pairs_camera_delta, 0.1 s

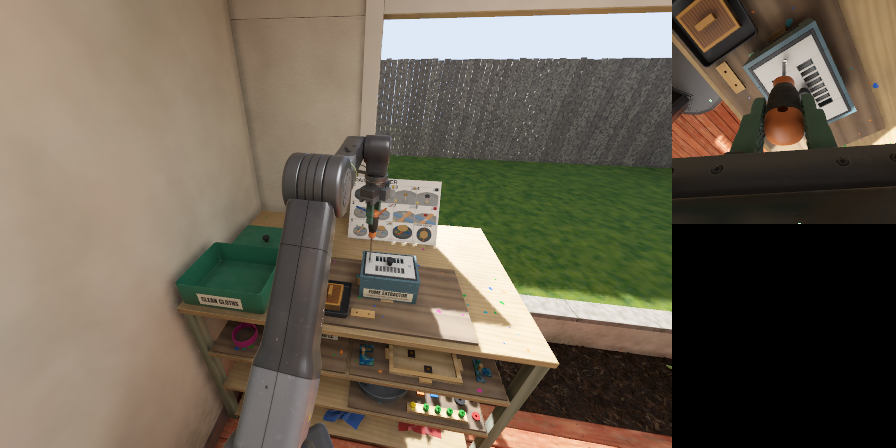R 121 -20 851, 0 86 51, 58 -42 70, 31. Camera 1577, 0 -86 -52

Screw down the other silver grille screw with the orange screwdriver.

position x=+0 y=+1 z=-1 rotation rx=-0.1 ry=-25.3 rz=-15.2 grip=-10
